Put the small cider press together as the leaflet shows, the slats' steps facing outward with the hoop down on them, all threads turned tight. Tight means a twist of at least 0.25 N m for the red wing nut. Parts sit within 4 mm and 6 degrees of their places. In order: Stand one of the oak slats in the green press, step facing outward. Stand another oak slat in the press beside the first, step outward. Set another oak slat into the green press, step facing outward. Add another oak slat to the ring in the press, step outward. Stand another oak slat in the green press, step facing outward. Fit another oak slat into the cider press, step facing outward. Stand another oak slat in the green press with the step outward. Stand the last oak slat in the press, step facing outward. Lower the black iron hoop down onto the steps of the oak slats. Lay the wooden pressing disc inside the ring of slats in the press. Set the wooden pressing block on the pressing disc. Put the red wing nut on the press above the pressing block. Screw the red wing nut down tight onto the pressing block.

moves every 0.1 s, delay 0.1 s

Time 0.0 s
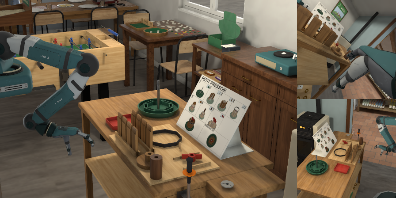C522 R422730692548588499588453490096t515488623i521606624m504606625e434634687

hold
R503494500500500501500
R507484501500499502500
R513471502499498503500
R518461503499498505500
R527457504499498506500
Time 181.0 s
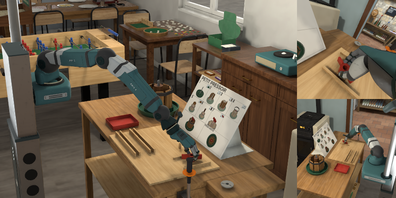C522 R546746703529593521559500419028t515525624i521567625m504568626e448645747

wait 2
R500491500t501511497
R500480500i499494498m501495498
R500466500t501512497
R500455500t501513497i499493498m501494498
R500445500
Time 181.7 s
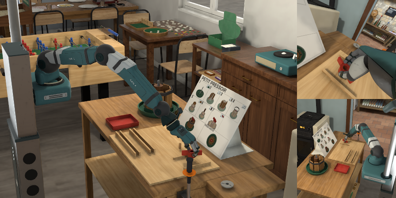C522 R546739703529593521559500419027t515525624i521567625m504568626e447639748

R500441501m500494498
R499439506500499500500
R497441513500498500500
R494450527500497501500
R491460540500495501500
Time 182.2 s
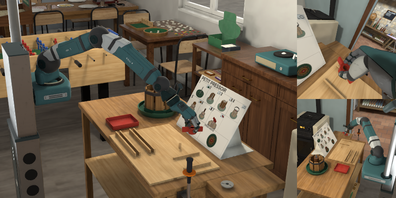C522 R545709706530593521560499420027t515525624i521567625m504568626e441620752

R489475551500493501500
R488487557500493500500
R488495560500492500500
R488498561500491501500
R487500561500491501500
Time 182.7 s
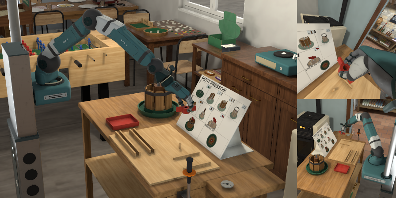C522 R539697731527593524568499427027t515525624i521567625m504568626e433603764

R487500561501491500500
R488500561501491500500
R488500562500490501500
R487500562500489501500
R487499562500490500500
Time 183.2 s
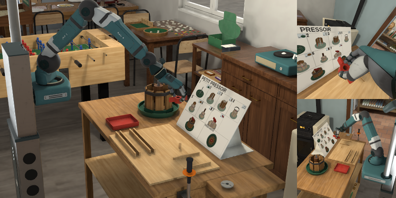C522 R532697762522593529580500439027t515525624i521567625m504568626e428595776

R487499562501490500500
R487500562501489501500
R487500561500489500500
R488500561500488500500
R487499562500488500500
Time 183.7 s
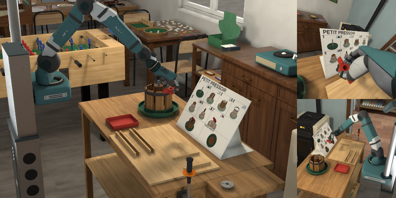C522 R525697793516593532590500456027t515525624i521567625m504568626e424591786

R487499562501488500500
R486499562501489500500
R487499562501488501500
R487500561500488501500
R487500560500488500500
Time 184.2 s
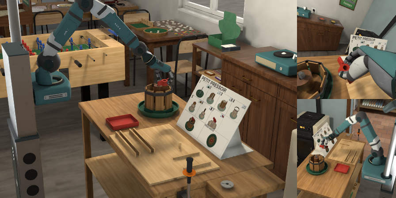C522 R518697824509593535597500476027t515525624i521567625m504568626e421590796

R487501555501490500500
R489502549501491500500
R492503537501493500500
R494504525500495500500
R496503513
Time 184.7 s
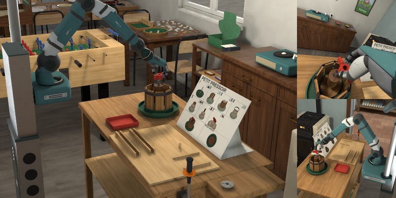C522 R513698850503593536600500493027t515525624i521567625m504568626e421592805

hold
hold
hold
R500500500
R500502501499499500500
R501504501498498500500
